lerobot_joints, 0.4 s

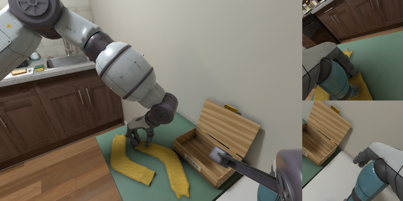R joints 34 131 -7 119 101 -32 35, 655 -448 1006, 0 0 -100, 100 0 0, 119, tips 21 -14 152, 30 130 154, 6 130 155. L joints 163 -5 -143 93 136 -82 173, 674 -8 846, 1 -1 -100, 40 -92 1, 24, tips 22 -35 153, 30 -80 155, 6 -80 155. Torso joints 284. Camera 395 -413 1352, 55 65 -51, 75 -66 -3
{"right_j1.pos": 34.0, "right_j2.pos": 130.5, "right_j3.pos": -6.8, "right_j4.pos": 119.1, "right_j5.pos": 101.4, "right_j6.pos": -31.6, "right_j7.pos": 35.4, "right_grip.pos": 100, "right_thumb_x.pos": 21.3, "right_thumb_y.pos": -13.5, "right_thumb_z.pos": 151.9, "right_index_x.pos": 30.0, "right_index_y.pos": 129.6, "right_index_z.pos": 153.6, "right_middle_x.pos": 5.7, "right_middle_y.pos": 130.2, "right_middle_z.pos": 154.5, "left_j1.pos": 163.1, "left_j2.pos": -4.9, "left_j3.pos": -142.5, "left_j4.pos": 92.8, "left_j5.pos": 135.9, "left_j6.pos": -82.2, "left_j7.pos": 172.9, "left_grip.pos": 21, "left_thumb_x.pos": 21.6, "left_thumb_y.pos": -35.1, "left_thumb_z.pos": 152.9, "left_index_x.pos": 29.6, "left_index_y.pos": -79.8, "left_index_z.pos": 154.6, "left_middle_x.pos": 5.9, "left_middle_y.pos": -80.1, "left_middle_z.pos": 154.6, "t1.pos": 283.7}

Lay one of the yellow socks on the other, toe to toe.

{"right_j1.pos": 34.0, "right_j2.pos": 130.5, "right_j3.pos": -6.8, "right_j4.pos": 119.1, "right_j5.pos": 101.4, "right_j6.pos": -31.5, "right_j7.pos": 35.4, "right_grip.pos": 100, "right_thumb_x.pos": 21.2, "right_thumb_y.pos": -13.5, "right_thumb_z.pos": 151.9, "right_index_x.pos": 30.0, "right_index_y.pos": 129.5, "right_index_z.pos": 153.6, "right_middle_x.pos": 5.7, "right_middle_y.pos": 130.2, "right_middle_z.pos": 154.5, "left_j1.pos": 163.1, "left_j2.pos": -5.7, "left_j3.pos": -143.5, "left_j4.pos": 93.1, "left_j5.pos": 136.4, "left_j6.pos": -81.4, "left_j7.pos": 172.8, "left_grip.pos": 11, "left_thumb_x.pos": 21.7, "left_thumb_y.pos": -40.2, "left_thumb_z.pos": 152.9, "left_index_x.pos": 29.6, "left_index_y.pos": -72.1, "left_index_z.pos": 154.6, "left_middle_x.pos": 6.0, "left_middle_y.pos": -72.4, "left_middle_z.pos": 154.7, "t1.pos": 283.9}
